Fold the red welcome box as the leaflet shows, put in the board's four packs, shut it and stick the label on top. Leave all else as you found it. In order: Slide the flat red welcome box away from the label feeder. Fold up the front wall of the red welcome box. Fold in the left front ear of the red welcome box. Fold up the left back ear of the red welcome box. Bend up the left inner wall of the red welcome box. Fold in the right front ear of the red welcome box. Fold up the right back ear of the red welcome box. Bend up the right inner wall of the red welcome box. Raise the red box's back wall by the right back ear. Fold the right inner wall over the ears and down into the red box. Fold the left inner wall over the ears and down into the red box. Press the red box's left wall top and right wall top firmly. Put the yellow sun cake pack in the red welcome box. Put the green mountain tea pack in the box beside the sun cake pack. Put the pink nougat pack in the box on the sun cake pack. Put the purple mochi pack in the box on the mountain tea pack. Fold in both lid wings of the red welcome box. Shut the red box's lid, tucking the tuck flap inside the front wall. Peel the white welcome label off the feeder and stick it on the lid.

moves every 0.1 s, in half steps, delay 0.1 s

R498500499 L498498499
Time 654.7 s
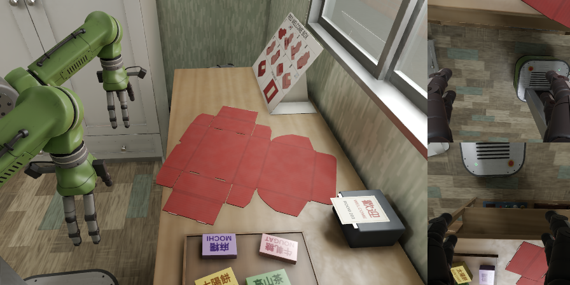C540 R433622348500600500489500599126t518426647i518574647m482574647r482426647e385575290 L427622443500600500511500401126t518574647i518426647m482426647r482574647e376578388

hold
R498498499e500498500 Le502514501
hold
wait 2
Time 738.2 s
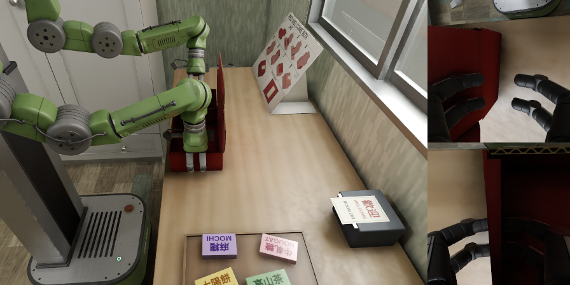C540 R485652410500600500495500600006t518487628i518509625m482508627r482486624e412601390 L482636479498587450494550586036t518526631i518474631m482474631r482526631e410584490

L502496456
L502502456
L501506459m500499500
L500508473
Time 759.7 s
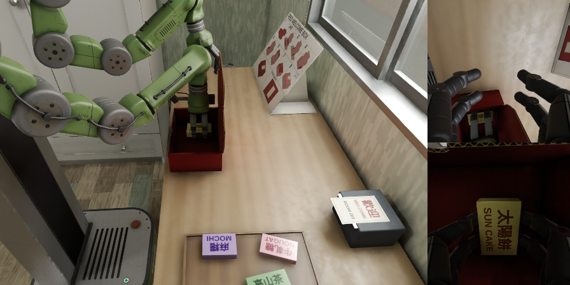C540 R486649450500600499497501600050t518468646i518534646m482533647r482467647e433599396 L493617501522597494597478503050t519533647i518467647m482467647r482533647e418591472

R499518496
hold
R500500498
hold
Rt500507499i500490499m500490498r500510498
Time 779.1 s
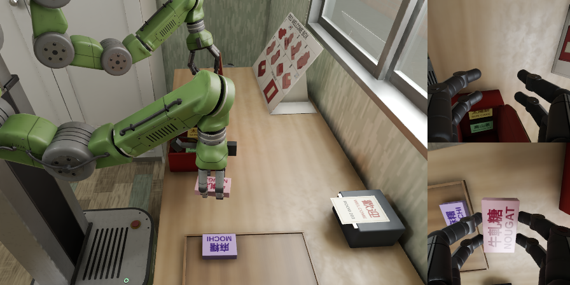C540 R495627371503600500507500600045t518472646i518533646m482531646r482471646e423594363 L493617501522597494597478503050t519533647i518467647m482467647r482533647e418591473

R454496595500492502500
R479500605502494501500
R493502612502496501500
R498500615500498502500
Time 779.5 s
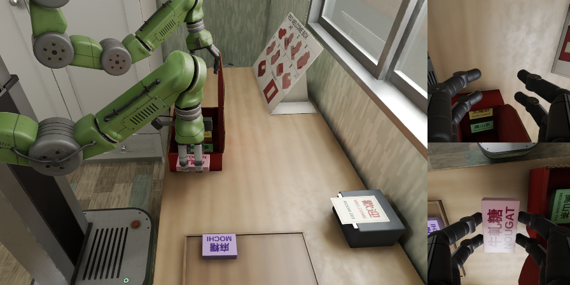C540 R485626392503600500501500600045t518472646i518533646m482531646r482471646e417594367 L493617501522597494597478503050t519533647i518467647m482467647r482533647e418591473

R501500617500498502500
R501500617502498501500
R500498615502498501500
R500498613502496501500
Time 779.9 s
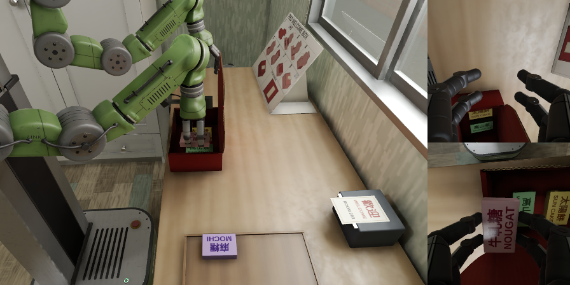C540 R485627417501600499500501600045t518472646i518533646m482531646r482471646e425593378 L493617501522597494597478503050t519533647i518467647m482467647r482533647e418591472

R501502609
R501510602502498500500
R502530580
R502550553
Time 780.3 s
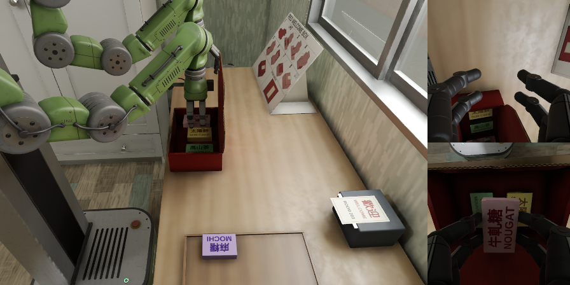C540 R485629441500600499498501600045t518472646i518533646m482531646r482471646e432592392 L493617501522597494597478503050t519533647i518467647m482467647r482533647e418591472

R502562528
R503566514
R501556504
R500540500502500500500
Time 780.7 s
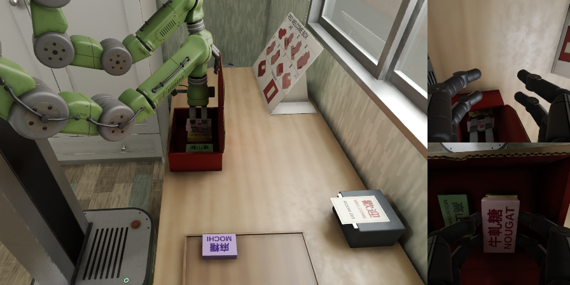C540 R486642449500600499497501600045t518472646i518533646m482531646r482471646e434597397 L493617501522597494597478503050t519533647i518467647m482467647r482533647e418591472

R500520498
hold
hold
hold
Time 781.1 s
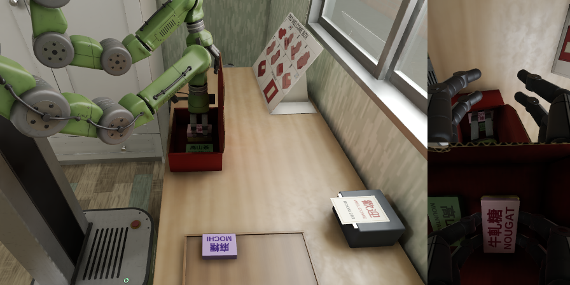C540 R487647450500600500497500600045t518472646i518532646m482531646r482471646e433599396 L493617501523597494597478503050t519533647i518467647m482467647r482533647e418591472

Rt500504499i500495500m500493499r500507499
Rt500499500i500499500m500499500r500501500
Ri500501500m500501500r500499500
Rt500498500i500502500m500502500r500499500
Rt500498500i500502500m500502500r500498500
Rt500497500i500502500m500502500r500497500
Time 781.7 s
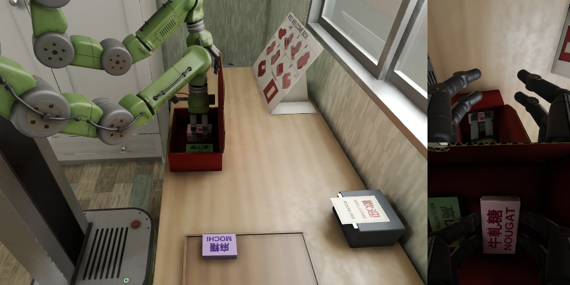C540 R487647450500600500497500600049t518470646i518535646m482533646r482468647e433599396 L493617501522597494597478503050t519533647i518467647m482467647r482533647e418591472

Rt500491500i500508500m500508500r500492500
Rm500507500
Ri500505501m500505500
Ri500501501m500501500
